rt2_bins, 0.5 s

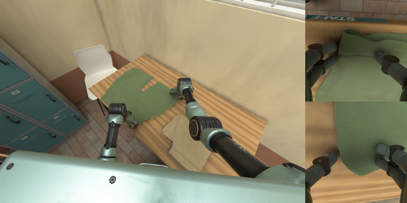R 679 -132 26, 31 1 -95, 45 88 15, 54, tips 0 -36 145, 12 35 146, -12 35 146. L 421 187 24, 16 -11 -98, 59 80 0, 54, tips 0 36 145, 12 -35 147, -12 -35 147. Base. Camera 125 8 741, 56 6 -83, 10 -99 0

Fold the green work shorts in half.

0 128 128 125 128 128 128 144 128 128 128 128 128 128 128 128 128 128 128 125 128 128 128 145 128 128 128 128 128 128 128 128 128 128 128 128
